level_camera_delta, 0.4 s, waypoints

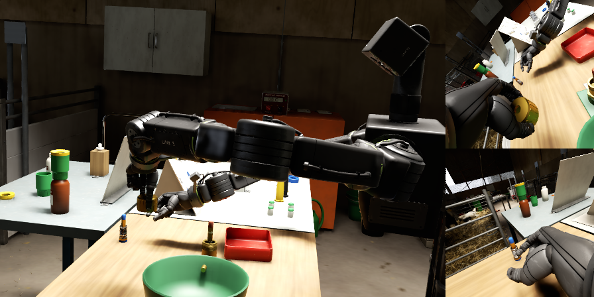R -166 449 1330, -65 56 -51, -62 -1 79, 14, tips 13 21 104, 13 58 105, 5 36 62, -8 34 55, -18 33 50. L -149 333 1081, 0 100 1, 24 1 -97, 39, tips 13 -14 105, 20 -66 105, 5 -66 105, -8 -36 47, -18 -35 43. Base. Camera 1339, 1 18 98, 100 -6 0

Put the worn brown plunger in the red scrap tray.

R607452396504462496502t500499500i500502500m500501500r500500501l499500499 L500499500500500500485t501481496i499509499m500510498r500501500l500500500 B500500500
